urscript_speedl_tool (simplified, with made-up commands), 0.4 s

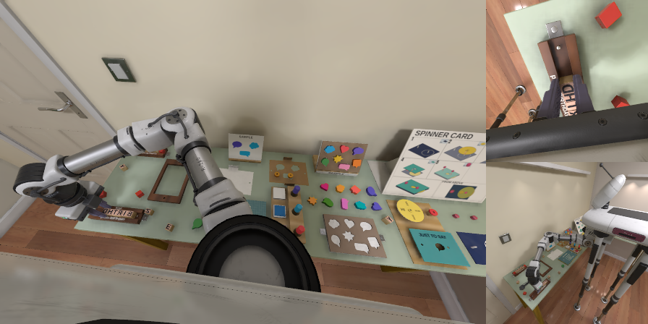R -491 565 194, 0 100 1, 11 -1 99, 20. Base. Head 7 54. Camera 603, 0 81 58, 100 0 0

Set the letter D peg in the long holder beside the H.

speedl(in_tool([-0.002, -0.001, 0.003, 0.00, 0.00, 0.00]), a=5)
rq_move(179)
set_base([0.000, 0.000, 0.000])
set_head([0.00, 0.00])
